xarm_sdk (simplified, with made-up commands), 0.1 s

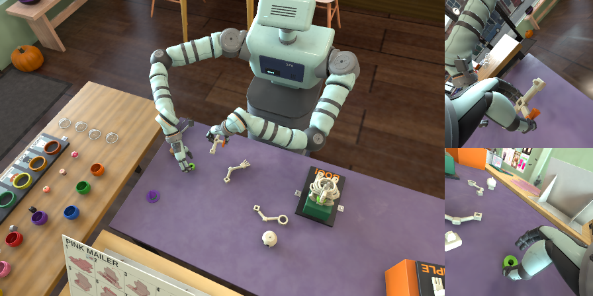R 607 -222 41, -13 31 -94, 92 39 0, 46, tips 13 11 104, 18 69 105, 3 69 105. L 475 -150 64, 0 0 -100, -10 99 0, 45, tips 13 -8 105, 18 -65 106, 3 -65 106. Base. Camera 1125 230 1098, -49 -28 -82, -40 91 -7
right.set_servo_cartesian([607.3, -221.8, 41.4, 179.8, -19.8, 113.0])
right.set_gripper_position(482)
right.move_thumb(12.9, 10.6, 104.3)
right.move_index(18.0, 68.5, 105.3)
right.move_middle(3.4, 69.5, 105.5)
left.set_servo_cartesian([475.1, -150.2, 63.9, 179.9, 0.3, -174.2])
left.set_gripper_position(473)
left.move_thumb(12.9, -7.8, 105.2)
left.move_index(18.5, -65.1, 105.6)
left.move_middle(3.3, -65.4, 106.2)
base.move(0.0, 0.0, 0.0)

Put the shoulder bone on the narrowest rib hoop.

right.set_servo_cartesian([607.3, -221.6, 41.3, 179.8, -19.8, 113.0])
right.set_gripper_position(449)
right.move_thumb(12.9, 11.7, 104.3)
right.move_index(17.9, 67.7, 105.2)
right.move_middle(3.4, 68.3, 105.4)
left.set_servo_cartesian([482.0, -122.2, 103.3, 179.8, 0.3, -168.1])
left.set_gripper_position(319)
left.move_thumb(13.2, -19.9, 104.7)
left.move_index(18.0, -57.4, 104.6)
left.move_middle(3.4, -61.4, 105.4)
base.move(-0.1, 0.0, 0.0)
